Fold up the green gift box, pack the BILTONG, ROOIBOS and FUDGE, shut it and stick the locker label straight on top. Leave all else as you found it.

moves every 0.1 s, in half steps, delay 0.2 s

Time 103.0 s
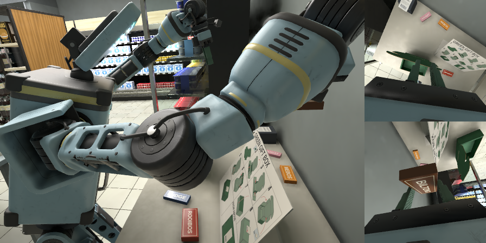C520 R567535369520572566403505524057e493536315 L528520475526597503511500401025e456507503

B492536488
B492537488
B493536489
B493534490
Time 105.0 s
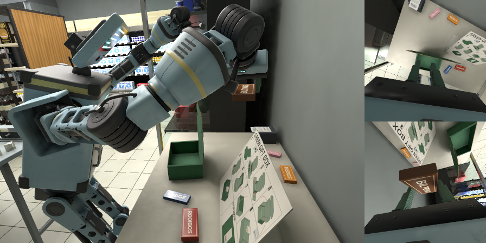C520 R542535394527572564406506533057e464536348 L514520503526597500501500400025e445507539

R428548559500492502500
R429550561500492502500
R429552561500492502500
R429552561500492502500
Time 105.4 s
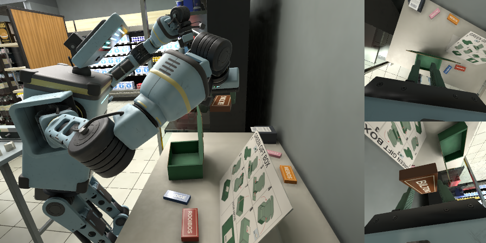C520 R527547407523573564404505528057e457544339 L514520502526597500501500400025e445507539

R428552559500492502500
R428550559500492502500
R429552561499494502500e489508490
R429552561499494502500
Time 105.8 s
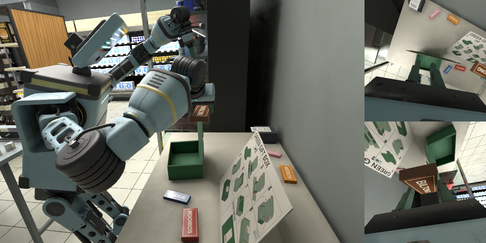C520 R513557418519573565403504523057e452550334 L514520502526597500501500400025e445507539

R431550561500492500500
R433552560500492500500
R435556562499492502500
R447560567499492502500
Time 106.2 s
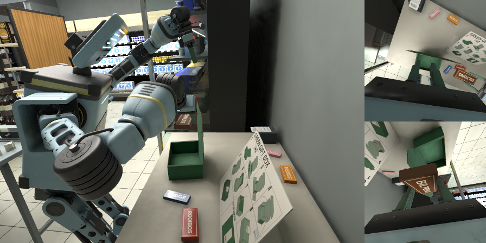C520 R495570433515574566402504518057e451552333 L514520503526597500501500400025e445507539

R460566570500494502500
R475572572500494502500
R490572573500492502500e542532553
R504574573498492500500e544534559
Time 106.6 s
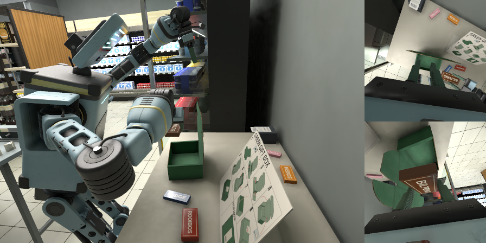C520 R485582446510575566401502513057e456557338 L514520502526597500501500400025e445507538

R512576573498494500500e541538564
R514576573500494502500
R516574572500494500500
R516576572498494500500
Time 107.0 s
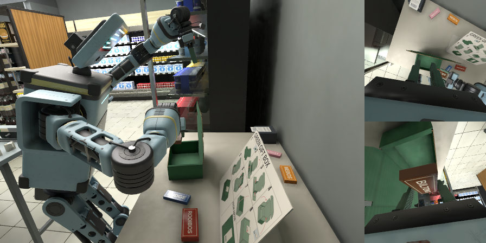C520 R485601464505575566400501506057e466565351 L514520503526597500501500400025e445507539

R516574570498494500500
R515570566500496500500
R513562559
R509542537
